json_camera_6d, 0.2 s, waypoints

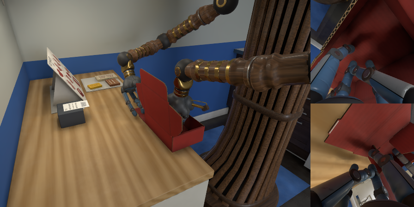R -79 32 979, 30 95 -14, 37 -25 -89, 0, tips 0 28 160, 30 5 189, -1 36 190, -32 3 190. L 82 104 864, -10 80 59, 44 57 -69, 0, tips 0 -28 160, 34 -5 188, -1 -35 190, -29 -3 189. Base. Camera 1382, 1 -89 -46
{"right": {"position": [-0.079, 0.032, 0.979], "rotation": [0.880, -0.213, 0.424, 0.371, -0.248, -0.895], "gripper": 0.000, "thumb": [0.000, 0.028, 0.160], "index": [0.030, 0.005, 0.189], "middle": [-0.001, 0.036, 0.190], "ring": [-0.032, 0.003, 0.190]}, "left": {"position": [0.082, 0.104, 0.864], "rotation": [0.889, -0.190, 0.415, 0.445, 0.569, -0.691], "gripper": 0.000, "thumb": [0.000, -0.028, 0.160], "index": [0.034, -0.005, 0.188], "middle": [-0.001, -0.035, 0.190], "ring": [-0.029, -0.003, 0.189]}, "base": [0.000, 0.000, 0.000]}

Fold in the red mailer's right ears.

{"right": {"position": [-0.036, 0.022, 0.991], "rotation": [0.879, -0.220, 0.424, 0.369, -0.252, -0.895], "gripper": 0.000, "thumb": [0.000, 0.029, 0.159], "index": [0.032, 0.006, 0.189], "middle": [-0.001, 0.033, 0.190], "ring": [-0.032, 0.003, 0.189]}, "left": {"position": [0.085, 0.114, 0.869], "rotation": [0.889, -0.203, 0.411, 0.449, 0.563, -0.694], "gripper": 0.000, "thumb": [0.000, -0.030, 0.159], "index": [0.036, -0.003, 0.189], "middle": [-0.001, -0.033, 0.190], "ring": [-0.039, 0.002, 0.191]}, "base": [0.000, 0.000, 0.000]}
